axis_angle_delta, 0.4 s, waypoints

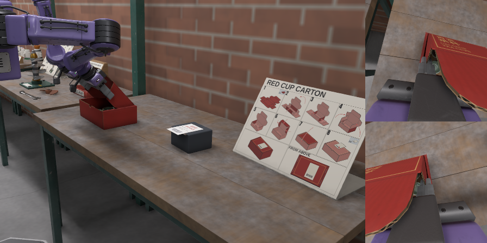R 500 -51 146, 65 -2 -76, -4 -100 -2, 2. L 503 175 145, 66 0 -75, 1 -100 2, 2. Base. Camera -185 -1387 509, 60 74 -31, 78 -63 2

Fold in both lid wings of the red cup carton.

right position: -1.4 0.0 -3.5; rotation: -0.01 -1.00 0.01 15.2; gripper: 0.0
left position: -1.3 0.0 -3.4; rotation: -0.02 -1.00 -0.01 14.8; gripper: 0.0
base: 0.0 0.0 0.0
